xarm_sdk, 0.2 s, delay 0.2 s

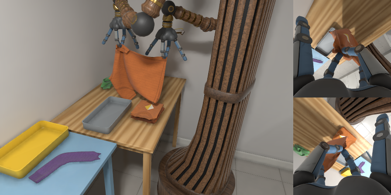R 280 118 1183, 0 1 -100, -26 97 1, 0, tips 0 -10 174, 129 0 171, 0 8 173, -125 0 173. L 563 225 1226, -1 0 -100, 34 -94 0, 1, tips 0 11 176, 129 0 171, -1 -9 174, -116 0 177. Base. Camera -452 1206 1580, 55 -69 -47, -77 -63 2
right.set_servo_cartesian([279.9, 118.4, 1183.5, 179.7, 0.4, -165.0])
right.set_gripper_position(0)
right.move_thumb(0.0, -10.2, 173.7)
right.move_index(129.5, 0.0, 170.8)
right.move_middle(0.2, 8.4, 172.8)
right.move_ring(-125.3, 0.0, 173.3)
left.set_servo_cartesian([563.3, 224.8, 1226.0, -179.9, 0.3, 19.9])
left.set_gripper_position(5)
left.move_thumb(0.0, 11.3, 175.5)
left.move_index(129.2, 0.0, 171.0)
left.move_middle(-0.6, -9.4, 174.0)
left.move_ring(-116.2, 0.0, 177.0)
base.move(0.0, 0.0, 0.0)

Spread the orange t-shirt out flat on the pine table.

right.set_servo_cartesian([292.4, 81.8, 1174.9, 179.9, 0.4, -165.1])
right.move_thumb(0.0, 5.5, 163.3)
right.move_index(130.2, 0.0, 170.5)
right.move_middle(0.3, -15.6, 154.6)
right.move_ring(-125.5, 0.0, 173.2)
left.set_servo_cartesian([576.9, 188.6, 1217.6, -180.1, 0.1, 19.9])
left.set_gripper_position(0)
left.move_thumb(0.0, 5.5, 172.5)
left.move_index(129.4, 0.0, 170.9)
left.move_middle(0.5, -1.6, 169.3)
left.move_ring(-116.5, 0.0, 177.1)
base.move(0.1, 0.0, 0.0)
